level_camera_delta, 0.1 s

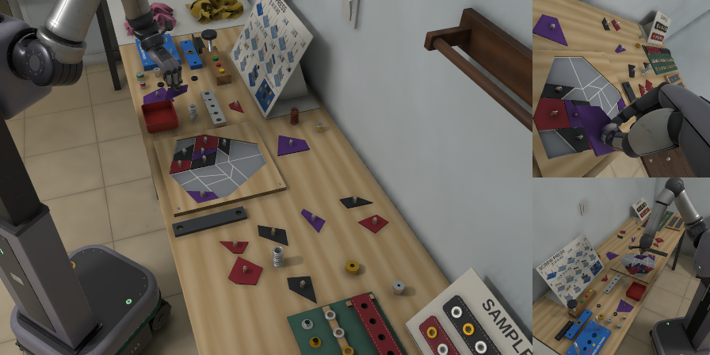R -261 803 1232, 0 100 0, 69 0 -73, 1, tips 13 30 105, 13 51 106, 5 36 58, -8 35 51. Base. Camera 1002, -1 68 73, 100 1 0

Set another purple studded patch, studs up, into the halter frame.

R501500501500500500499t500503499i500496499m500500500r500500500 B482493499
